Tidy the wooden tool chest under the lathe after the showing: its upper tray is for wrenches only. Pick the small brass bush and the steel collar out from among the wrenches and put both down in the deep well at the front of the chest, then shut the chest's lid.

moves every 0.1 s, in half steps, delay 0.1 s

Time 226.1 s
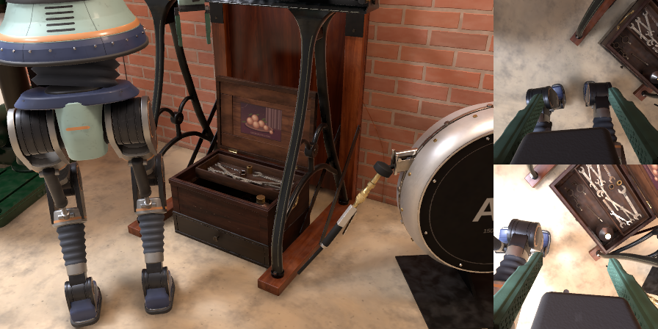C527 R453592650500600500598500521080e505536602 L374584665500600501598500520080e305528650

hold
R500502500 L500502500
R500508500e500508500 L500508500e500508500
R500518500e500518500 L500518500e500518500
R500528500e500528500 L500528500e500528500
R500534500e500536500 L500534500e500534500
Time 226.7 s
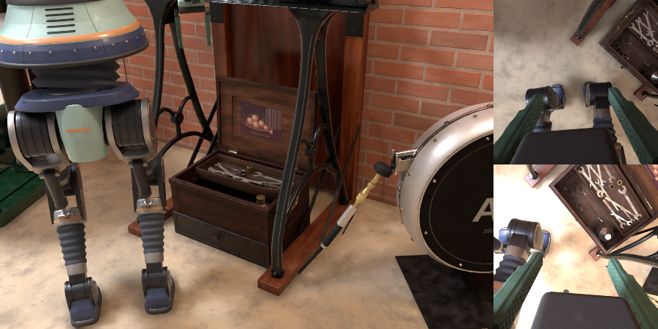C527 R453595650500600500598500521080e505540602 L374587665500600501598500520080e305531650

R500542500e500542500 L500542500e500542500
R500548500e500544500 L500548500e500546500
R500552500e500544500 L500552500e500548500
R500550500e500544500 L500550500e500546500
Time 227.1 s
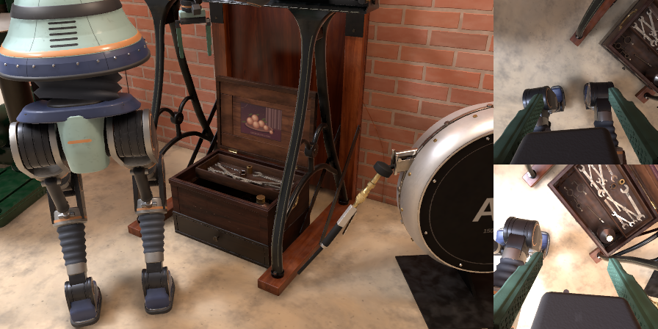C527 R453605650500600500598500521080e505549602 L374596665500600501598500520080e305541649

R500546500e500544500 L500546500e500546500
R500542500e500544500 L500542500e500544500
R500542500e500544500 L500542500e500544500
R500542500e500544500 L500542500e500542500
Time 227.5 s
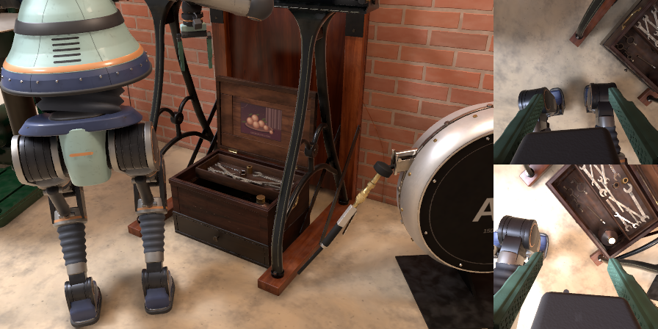C527 R453615650500600500598500521080e505558602 L374607665500600501598500520080e305551649

R500544500e500544500 L500544500e500544500
R500544500e500544500 L500544500e500544500
R500546500e500544500 L500546500e500544500
R500546500e500544500 L500546500e500544500
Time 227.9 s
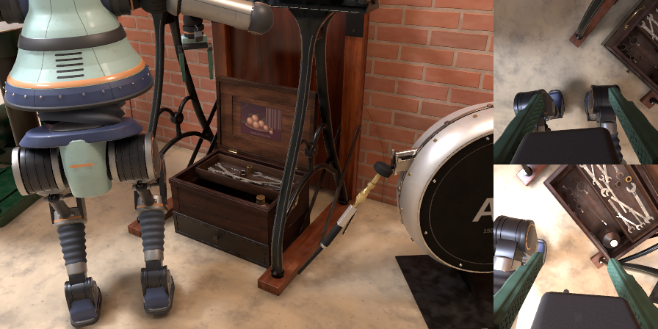C527 R453625650500600500598500521080e505568602 L374616665500600501598500520080e305561649

R500542500e500544500 L500542500e500542500
R500540500e500544500 L500540500e500544500
R500542500e500546500 L500542500e500544500
R500544500e500546500 L500544500e500546500
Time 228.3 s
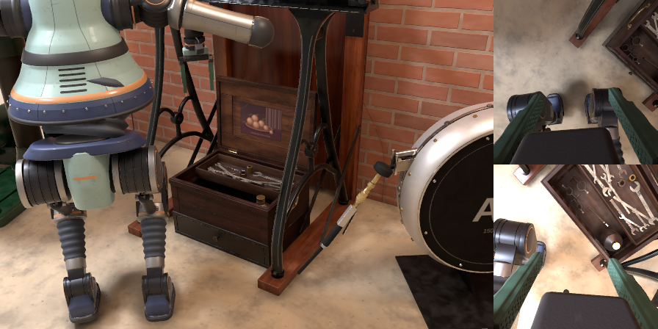C527 R453633650500600500598500521080e505575602 L374625665500600501598500520080e305568649

R500546500e500546500 L500546500e500546500
R500546500e500546500 L500546500e500546500
R500546500e500546500 L500546500e500544500
R500544500e500544500 L500544500e500544500
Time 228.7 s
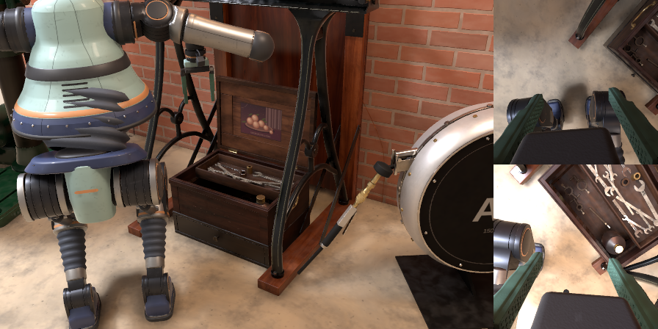C527 R453643650500600500598500521080e505585602 L374635665500600501598500520080e305578649

R500542500e500542500 L500542500e500542500
R500542500e500542500 L500542500e500544500
R500544500e500544500 L500544500e500544500
R500542500e500544500 L500542500e500542500
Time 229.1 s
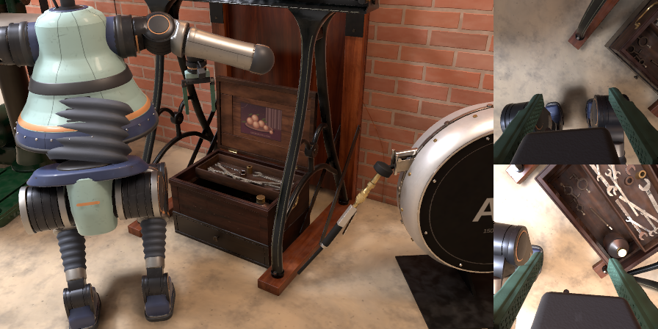C527 R453652650500600500598500521080e505595602 L374644665500600501598500520080e305587649

R500538500e500544500 L500538500e500540500
R500530500e500542500 L500530500e500536500
R500522500e500530500 L500522500e500526500
R500514500e500516500 L500512500e500514500
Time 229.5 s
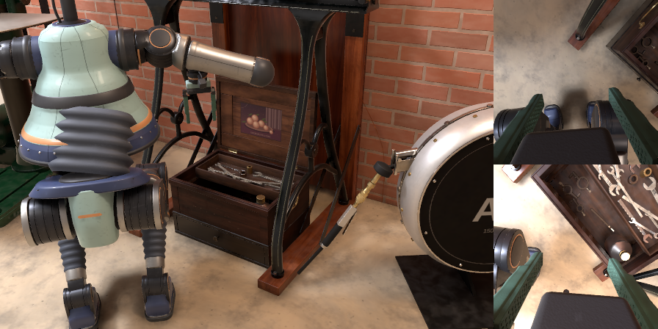C527 R453660650500600500598500521080e505604602 L374652665500600501598500520080e305596649

hold
hold
R505502508499508502464 L500502500
R512504515497518501500
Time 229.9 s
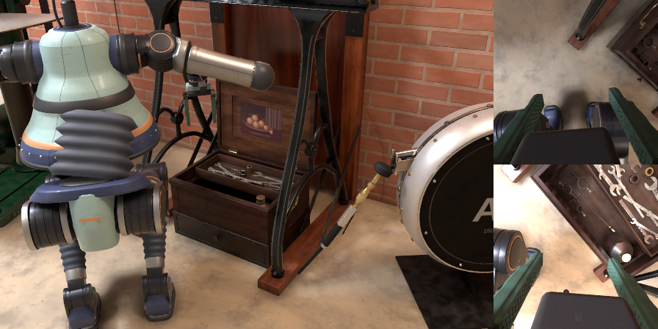C527 R453662650500600500598500521080e505606602 L374653665500600501598500520080e305598650

R517504521497526501500
R520504525494530501500
R521504526494534501500
R525504528494536501500
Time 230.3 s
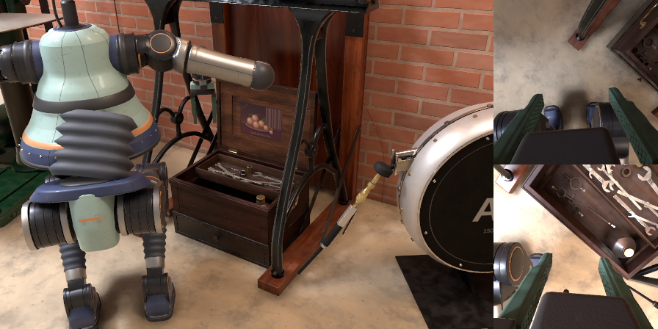C527 R456663654499600497600502503052e505606604 L374654665500600501598500520080e305598650

R526504526494534501500
R524504525494534501500
R524502525494534501500
R524502525496534500500
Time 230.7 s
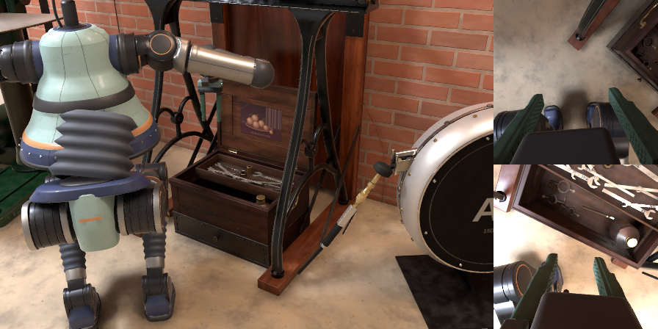C527 R461663660496600493597502477044e505605606 L374654665500600501598500520080e305598650

R526502526496534500500
R525502523496532500500
R521502519496528500500e502486511
R516500513497520501500
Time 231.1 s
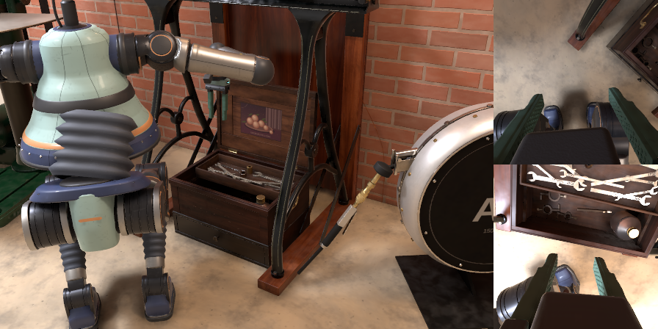C527 R466664665494599490588501453044e506604609 L374654665500600501598500520080e305598650

R510502507497510501500
R502502504500504500500
hold
hold
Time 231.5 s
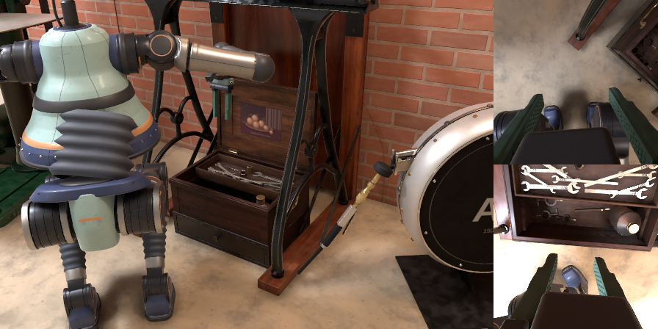C527 R469664667493599489583500445044e506602610 L374654665500600501598500520080e305598650

R508522513
R517546525501498498500
R522558533
R524560532504500498500e495502526
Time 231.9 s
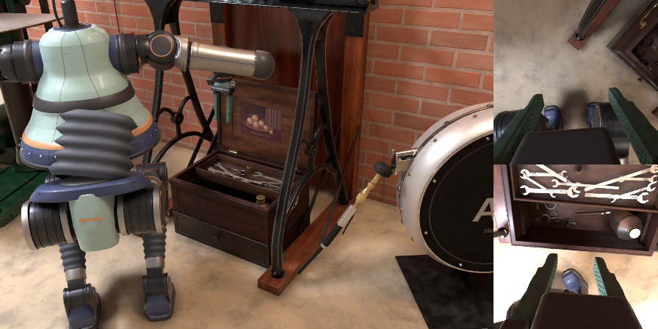C527 R471671671493599489584500445044e506597616 L374654665500600501598500520080e305598650

R528562535e486554510
R526576541503500499500
R529586547502500497500
R529594547502498497500
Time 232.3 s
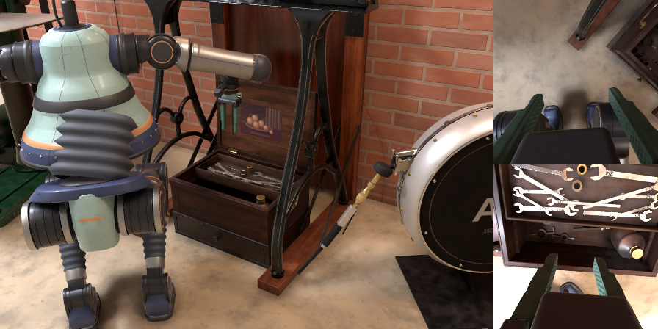C527 R476683678494599491584500445044e503607618 L374654665500600501598500520080e305598650

R530594546504498498500
R529596540504500498500
R524600532502500497500
R520602525502500497500
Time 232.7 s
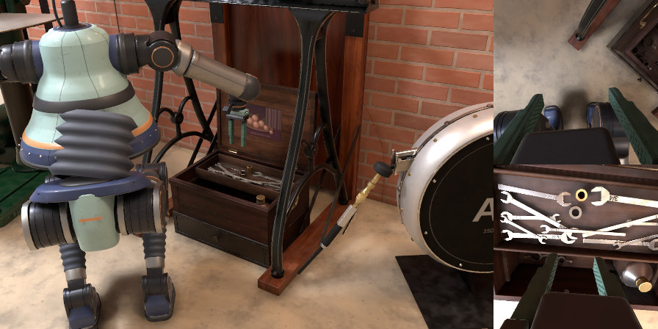C527 R482706689495600493584500446044e490627627 L374654665500600501598500520080e305598650

R517596518
R512580510
R508558505
R503530502
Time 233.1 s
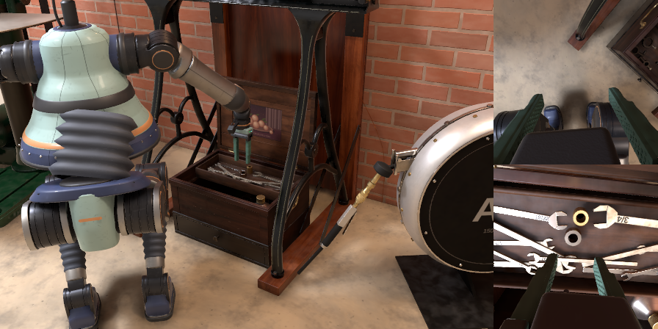C527 R484723693496600493584500446044e481633633 L374654665500600501598500520080e305598650

R502510501
R503502499501500498500
R501500498
hold
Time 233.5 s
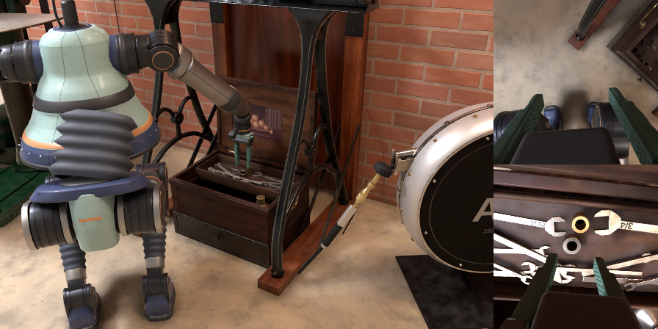C527 R485727694496600494584500446044e479634634 L374654665500600501598500520080e305598650

hold
R499522509503500499500
R497544515
R495550511
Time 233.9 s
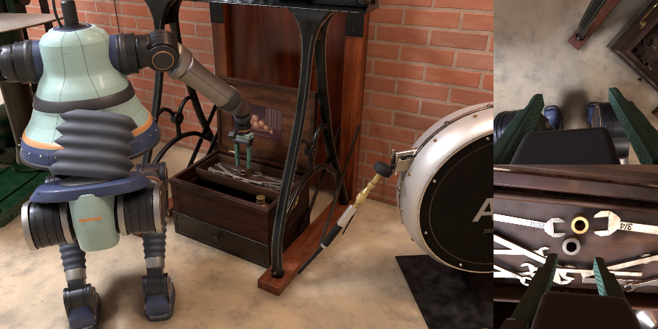C527 R485731695497600495584500446044e475636637 L374654665500600501598500520080e305598650

R498540503501500498500
R500524500
hold
hold
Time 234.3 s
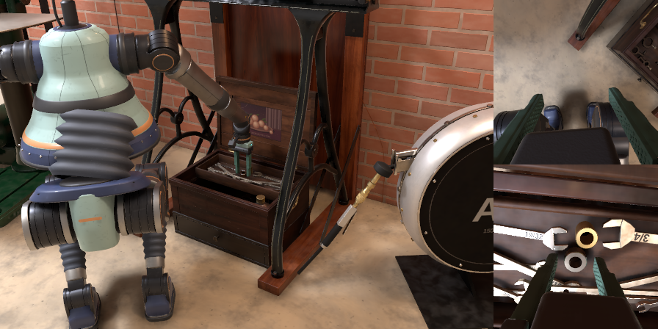C527 R484738696497600496584500446044e468636643 L374654665500600501598500520080e305598650

hold
R501500498500500500460
R501500498500500500460
R500500500500500500460
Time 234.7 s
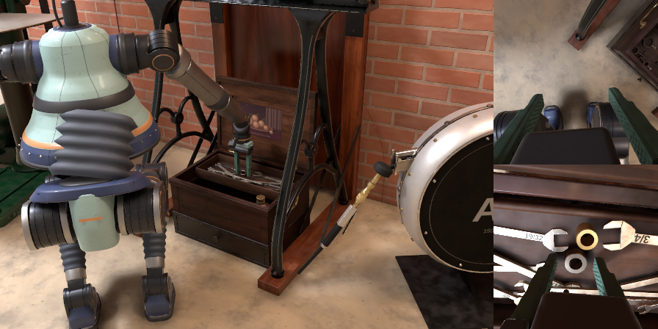C527 R484738696497600496584500446040e468636643 L374654665500600501598500520080e305598650

hold
hold
hold
R500496500
R500478500
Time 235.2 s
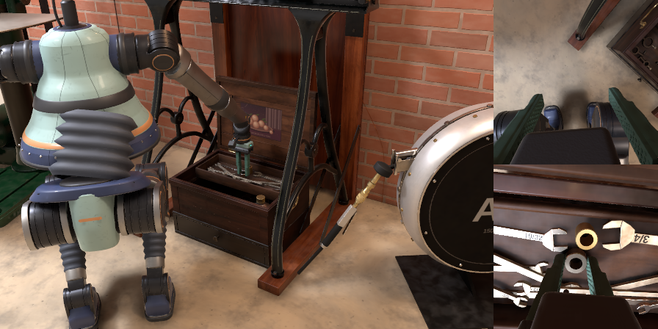C527 R484738696497600496584500446027e468636643 L374654665500600501598500520080e305598650

R498454499
R495430492
R493416481
R487426458
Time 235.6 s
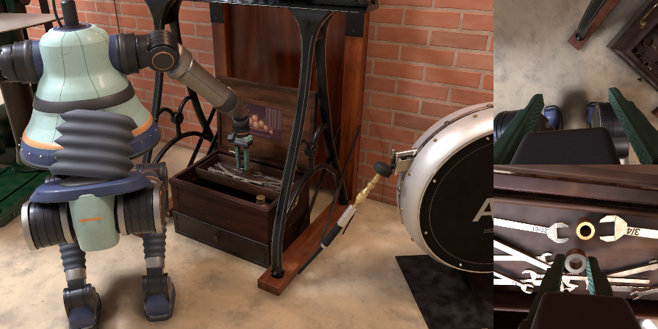C527 R484729695498600496584499446027e478635634 L374654665500600501598500520080e305598650

R479448434e570460429
R473472416
R472490408
R473500406
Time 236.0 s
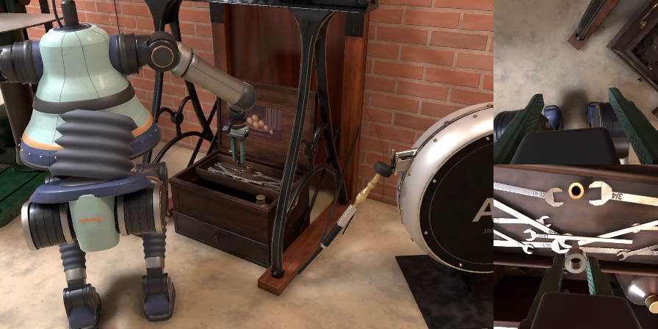C527 R480717681498600496584499446027e493627619 L374654665500600501598500520080e305598650

R474504407501500503500
R477514411
R477524421
R483534446
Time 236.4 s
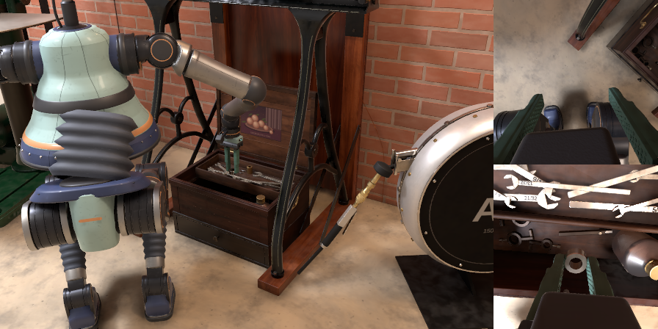C527 R474719659497600496584500445027e500618606 L374654665500600501598500520080e305598650

R490538467
R496526488
hold
R500500500
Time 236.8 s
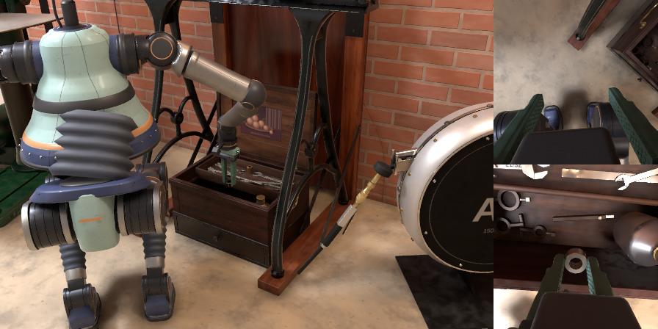C527 R472725653497600496584500445027e499621604 L374654665500600501598500520080e305598650

hold
R501504498
R498528496
R495556492
R495582490
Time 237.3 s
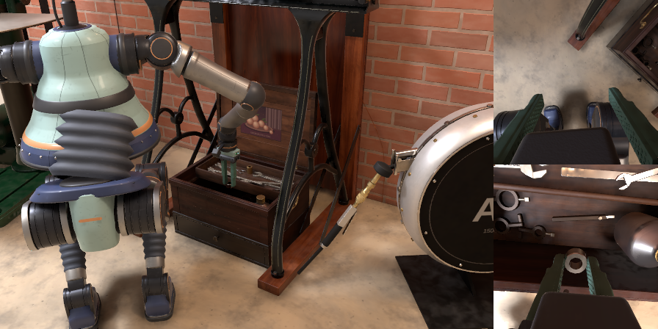C527 R472729652497600496584500445027e496626603 L374654665500600501598500520080e305598650

R497598491498498499500
R498608492
R502602497
R502584497
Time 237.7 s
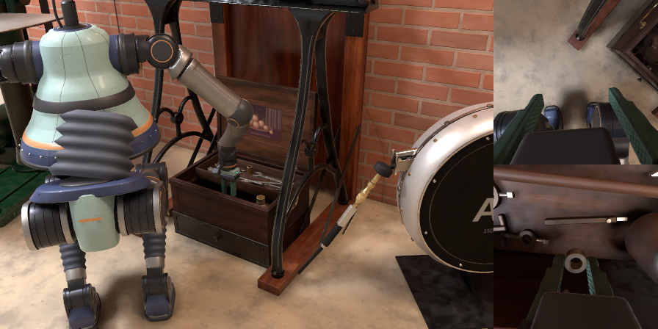C527 R471751651497600495584500446027e483641606 L374654665500600501598500520080e305598650

R503562499
R501546498
R501532498
R503516499
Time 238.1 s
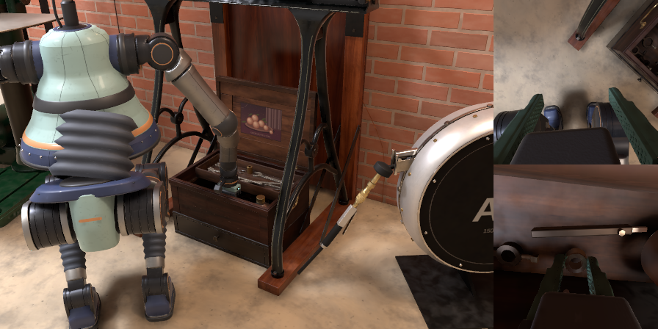C527 R471763651497600495584500446027e475646610 L374654665500600501598500520080e305598650

hold
hold
R501500498501500498513
hold
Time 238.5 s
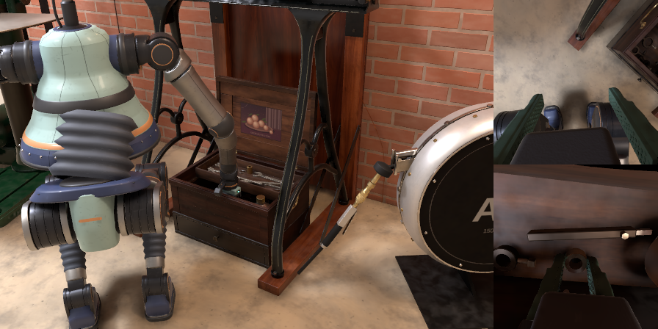C527 R471765651497600495584500446027e473647611 L374654665500600501598500520080e305598650

hold
hold
R500496500
R499472502
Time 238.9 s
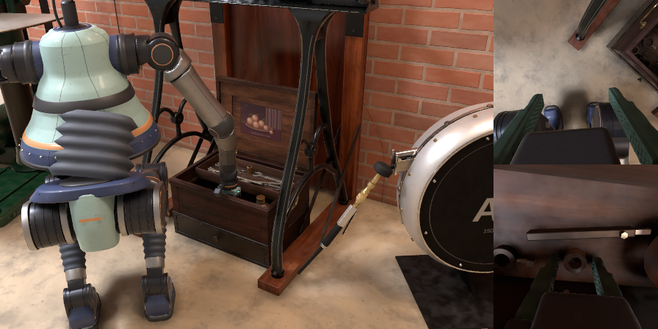C527 R471764651498600496584500446040e474647611 L374654665500600501598500520080e305598650

R499444502
R501418503
R498402503499502502500
R498392503
